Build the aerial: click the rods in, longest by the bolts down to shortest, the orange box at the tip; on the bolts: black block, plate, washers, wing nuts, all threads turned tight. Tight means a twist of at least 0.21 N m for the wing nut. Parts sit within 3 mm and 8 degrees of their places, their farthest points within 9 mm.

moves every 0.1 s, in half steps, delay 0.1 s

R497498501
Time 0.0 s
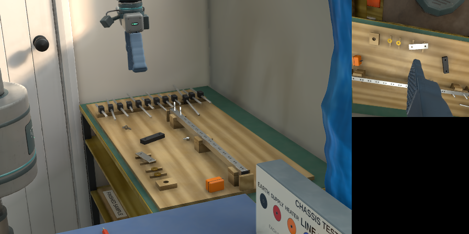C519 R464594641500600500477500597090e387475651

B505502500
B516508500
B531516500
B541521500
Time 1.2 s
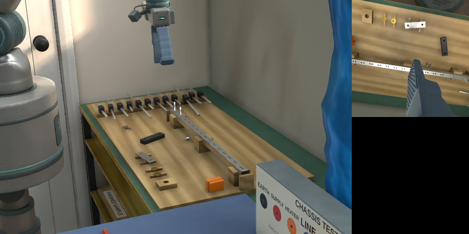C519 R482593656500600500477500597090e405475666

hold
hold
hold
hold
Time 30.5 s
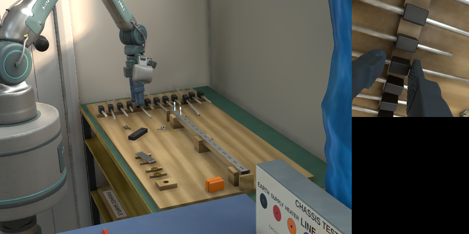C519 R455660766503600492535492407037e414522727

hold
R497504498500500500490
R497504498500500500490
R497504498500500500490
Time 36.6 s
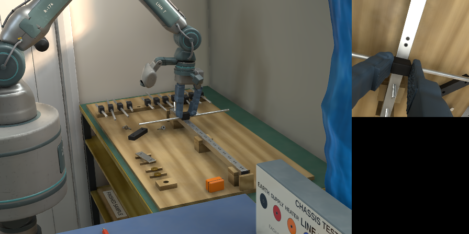C519 R494651704488599496407487466026e436521690

R496488499
R497488498
hold
hold
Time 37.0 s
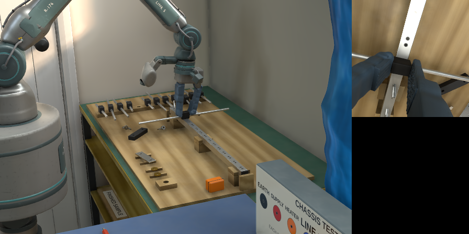C519 R493650704488599496407487466026e436520690

hold
R500500500
R500506500498500499511
hold
hold
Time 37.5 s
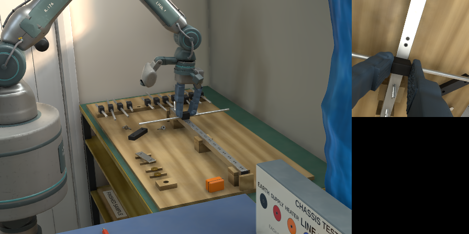C519 R494651704488599496407487466029e436520690

hold
R497498501
R497480501
R497460508500496500500
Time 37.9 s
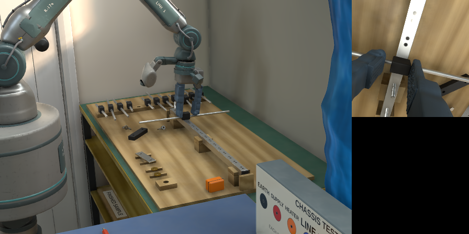C519 R494651704488599496407487466037e436520690

R500456536503478499500
R502472569506458499500
R505490590508446498500
R506498593508442498500
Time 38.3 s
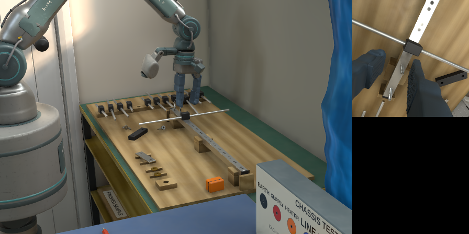C519 R494644713489599496415489449037e433518692

R506500593508442498500
R505502594508442498500
R505502594508444498500
R504502592508444498500
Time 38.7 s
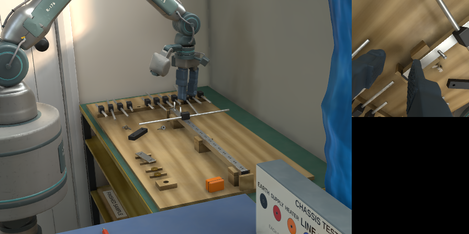C519 R496645732492600497442493419037e433521701

R506500593508444496500
R504502592508442496500
R506500593508442496500
R504502592507444497500
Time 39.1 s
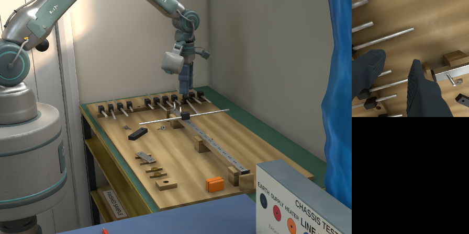C519 R497645751494600499479498402037e433526711

R506500593505444496500
R505504590505444496500
R505514580506450494500
R504530563505460496500
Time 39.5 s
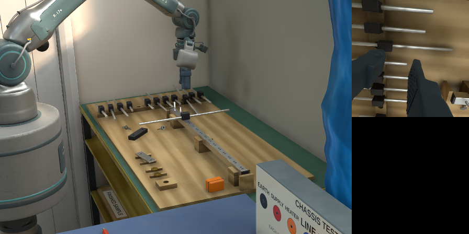C519 R499646769497600500518501402037e433534720

R502538537504476498500
R500540514
R498524499
hold
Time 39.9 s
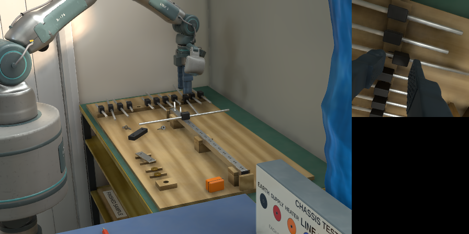C519 R499654776498600501532502405037e435541726

R499496497501500498500
R498496499
hold
R497504498501500498500
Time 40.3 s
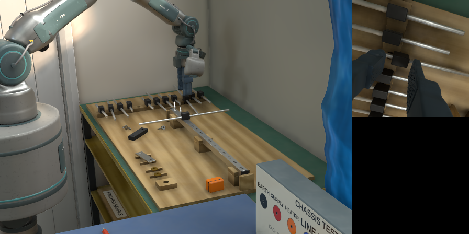C519 R499655776498600502532502405037e435542726

R498516496505500496500
R498526499505500496500
R499530502502500497500
R497522505
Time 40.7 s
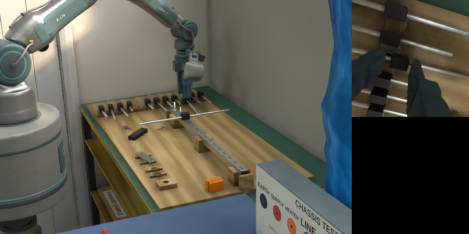C519 R499659776500600504533504406037e435542726

R496510502
R496504499500500500490
R497504498500500500490
R497504498500500500490
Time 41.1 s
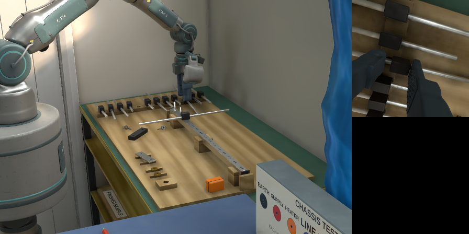C519 R499660777501600504533503406037e436543727

hold
R497504498500500500486
hold
R498504496
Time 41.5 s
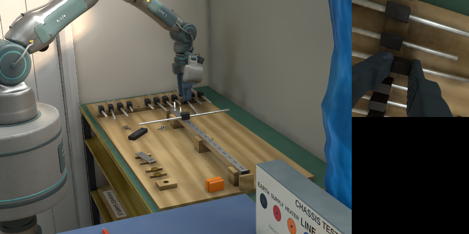C519 R499660777502600504533503406026e436543727

hold
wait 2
R498484496
R499460494
R498422492502504501500
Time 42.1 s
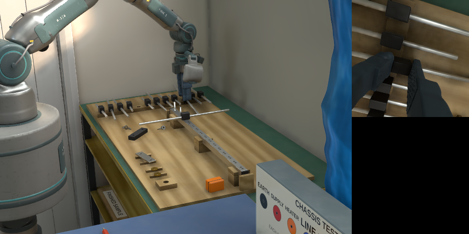C519 R499659777501600504533503406026e435543727

R498402482500508500500
R497412457497522501500
R498440431497536501500
R497470414496546502500
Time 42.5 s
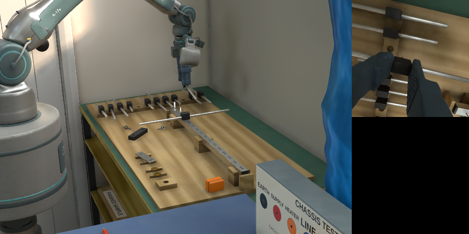C519 R499643772502600503523503403026e431533722

R499484408496548502500
R497494407494548501500
R497494407494550501500
R495494406494550501500
